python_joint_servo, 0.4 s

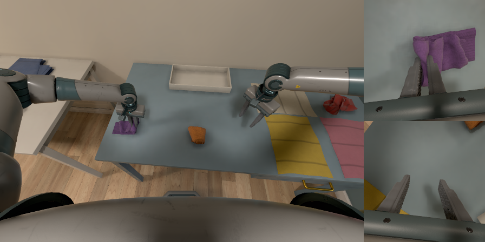R joints 86 57 -108 119 -103 72 -59, 503 -313 988, 1 0 -100, 84 55 1, 60. L joints 75 39 -112 100 68 -70 66, 550 270 859, 0 15 -99, 4 99 15, 12. Torso joints 871. Base. Head 0 58. Camera 125 -1 1581, 53 0 -85, 0 -100 0
right.servo_j([1.496, 1.003, -1.880, 2.070, -1.802, 1.261, -1.036])
right.gripper.move(0.060)
left.servo_j([1.315, 0.689, -1.958, 1.743, 1.182, -1.219, 1.158])
left.gripper.move(0.012)
torso.move(0.871)
base.move(0.000, 0.000, 0.000)
head.move(0.000, 1.011)

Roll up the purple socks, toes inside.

left.servo_j([1.306, 0.833, -1.894, 1.765, 1.301, -1.058, 0.987])
left.gripper.move(0.006)
head.move(0.002, 1.011)
